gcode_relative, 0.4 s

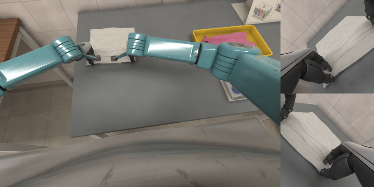R 545 -33 15, 2 1 -100, 100 -1 2, 19, tips 15 37 125, 21 63 125, 4 79 125. L 556 160 17, 1 0 -100, -100 2 -1, 21, tips 14 -37 127, 21 -63 126, 4 -82 126. Base. Head -9 66. Camera 116 -9 546, 41 -6 -91, -15 -99 0

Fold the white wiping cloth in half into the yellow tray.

T1 G91 G1 X-2.0 Y0.1 Z1.3 A0.0 B0.0 C0.0 S1.3
T1 M100 (thumb) 0.0 4.8 -0.5
T1 M100 (index) 0.0 0.9 0.0
T2 G91 G1 X-1.8 Y0.4 Z0.0 A0.0 B0.0 C0.0 S0.0
T2 M100 (thumb) 0.7 -7.0 -3.8
T2 M100 (index) 0.0 9.2 -1.9
T2 M100 (middle) 1.0 5.8 -1.0
